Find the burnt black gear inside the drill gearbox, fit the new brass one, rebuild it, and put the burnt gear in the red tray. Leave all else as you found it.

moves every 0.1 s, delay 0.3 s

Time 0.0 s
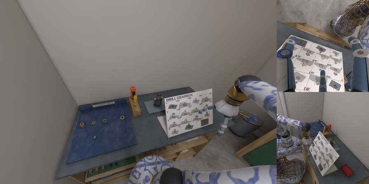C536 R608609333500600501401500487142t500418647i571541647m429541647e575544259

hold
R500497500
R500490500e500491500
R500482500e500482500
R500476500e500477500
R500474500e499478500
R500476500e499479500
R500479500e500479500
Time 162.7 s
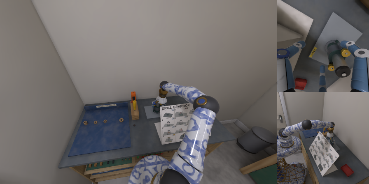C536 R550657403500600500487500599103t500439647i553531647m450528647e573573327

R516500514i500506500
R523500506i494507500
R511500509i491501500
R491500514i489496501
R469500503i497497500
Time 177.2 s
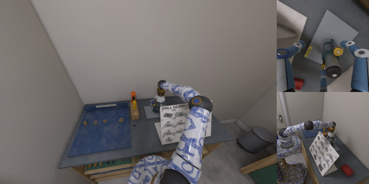C536 R545657405500600501487500599112t500439647i552530647m440537645e570575330

R509499485m508501500
R508499491m499504500
hold
Rm496503500
hold
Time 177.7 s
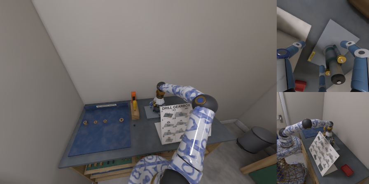C536 R543657399500600500487500599102t500439647i552530647m451525647e571570327

R506500505
R516500516
R518500523
R509500520
R502500516
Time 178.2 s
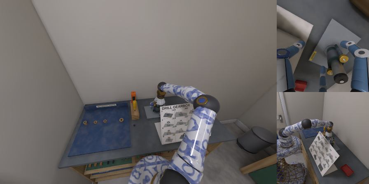C536 R544657399500600500487500599105t500439647i552530647m448530647e572570326

R503500516
R510500515i498504500
R517500511i493505500
R514500510i489504501
R502500514i486500502
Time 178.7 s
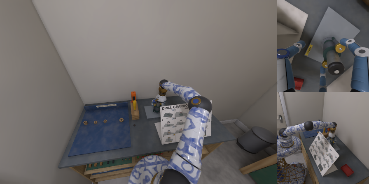C536 R549657408500600499486500599108t500439647i559526646m448530647e570577332

R486500509i490497501
R473500492i499498500
R477499479i502498500
R493498480i504499500
R502500484
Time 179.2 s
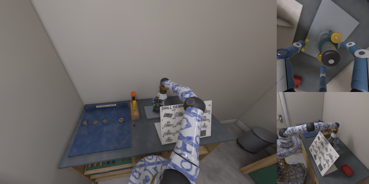C536 R550657414500600500487500599104t500439647i550533647m448530647e567581336

R499500482
R491499483m505492501
R482499490m510490501
R486499492m514492501
R498499486m515494502
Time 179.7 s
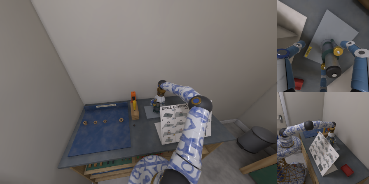C536 R545658405500600501487500599112t500439647i553531647m440537645e570575330

R514499490m510498501
R524500507m501503500
R520501520m497505500
R508501520m496505500
R502500516m497503500
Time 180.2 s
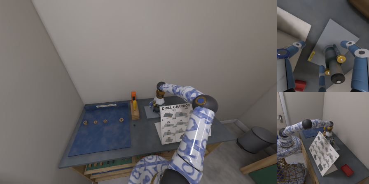C536 R544657400500600500487500599102t500439647i553531647m451525647e572571327

R504499516i498502500
R510500515i497503500
R517500511i493506500
R514500510i488504501
R502500514i486499502
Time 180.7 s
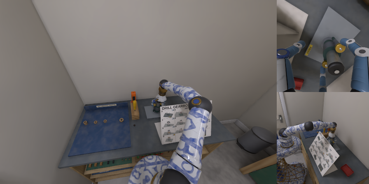C536 R549657408500600499486501599107t500439647i559526646m448530647e571578332

R485500509i489496501
R473500492i499498500
R478499480i503498500e500481490
R493499479
R501500483
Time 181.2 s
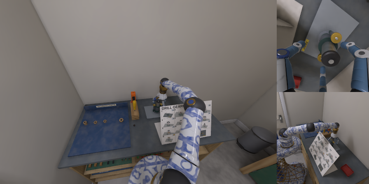C536 R550658414500600500487500599104t500439647i549532647m448530647e568582336

R499500482m503494501
R491499484m506491501
R482499490m510489502
R485499491m515491502
R499500486m515494502
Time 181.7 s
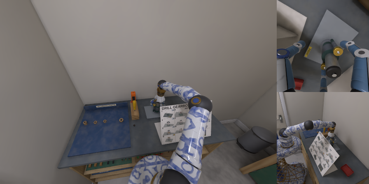C536 R545657405500600501487499599112t500439647i552530647m440538645e570574330

R515500490m508501501
R523499507m499504500
R519499520m496505500
R508501520
R503500516
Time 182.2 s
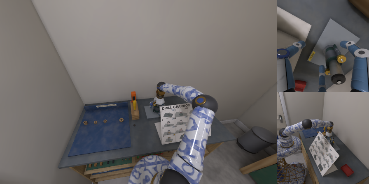C536 R544657400500600500487500599101t500439647i552530647m451525647e572571327

R504500516i499504500
R510500515i499504500
R516500512i494510500
R514500512i489511501
R504500516i483507502
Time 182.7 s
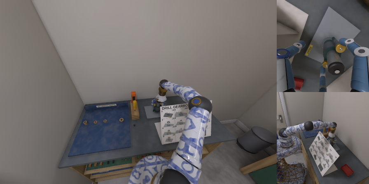C536 R549657408500600499486501599106t500439647i558522646m447530647e571577332

R487500509i485500502
R473500491i497498501
R477499479i502497500
R493499480i504497500
R501500484
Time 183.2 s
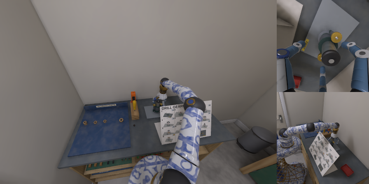C536 R550657414500600500487500599105t500439647i550534647m447530647e568582336

R499499482i501499500m504494500
R491499484m506492501
R482499490m511491501
R485500491m514493502
R499500486m513498501e503489490
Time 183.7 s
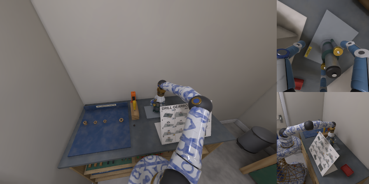C536 R545657405500600500487500599112t500439647i552531647m439536645e570575330

R510499484m506502501
R508499490m499503500
Rm496503500
hold
hold
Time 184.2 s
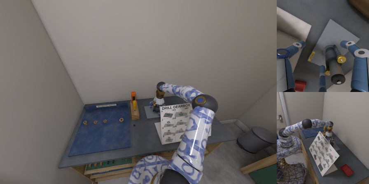C536 R543657399500600500487500599102t500439647i553530647m451527647e571570326

R495498497499497500500t500506500i496497500m505497500
R489497495500492500500t500512500i491495500m510494500
R482495492500487500500t500512500i490494500m510494500
R478494490500484500500t500508500i490494500m510494499
R475493488500482500500t500504500i490494496m510494494
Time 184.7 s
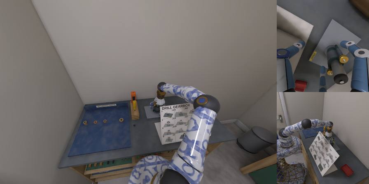C536 R543657398500600500486500599103t500440647i552530647m448530647e572570326

R474493488500481500500t500503500i490494492m511494491
R473492487500481500500t500507496i489494489m511494488
R473493487499481500500t500511491i490494489m510494491
R473493487499481500500t500512488i490494493m509495494
R473493488500481500500t500512490i491495497m509495498
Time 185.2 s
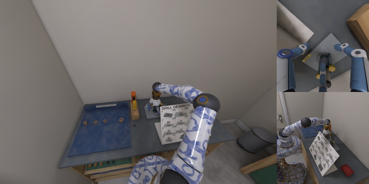C536 R531654393500600500458500591069t500453647i536520643m466519642e570567325

R474493488500481500500t500509494i495497499m505497499
R474494488499481501500t500506498i495497500m504498500
R475497488499481501500t500504499i496498500m503498500
R476501489500481500500t500506500m502499500
R477505489500481500500t500503500i499500500m501500500
